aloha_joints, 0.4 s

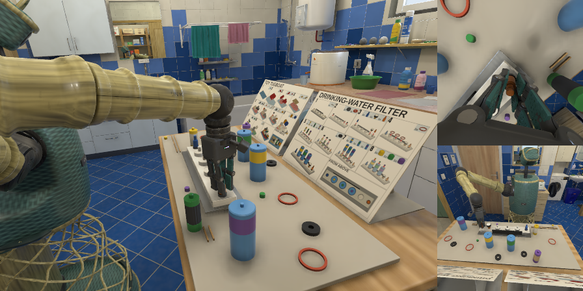R joints 145 58 36 115 -68 -77 105, 640 -368 81, 1 0 -100, -90 -44 -1, 17. Torso joints 474. Base. Camera 495 -935 431, 22 90 -37, 96 -26 -5
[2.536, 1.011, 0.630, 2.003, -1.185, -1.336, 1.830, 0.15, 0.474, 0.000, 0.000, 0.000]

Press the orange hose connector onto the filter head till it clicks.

[2.524, 1.018, 0.641, 2.003, -1.186, -1.342, 1.830, 0.08, 0.473, 0.000, 0.000, 0.001]
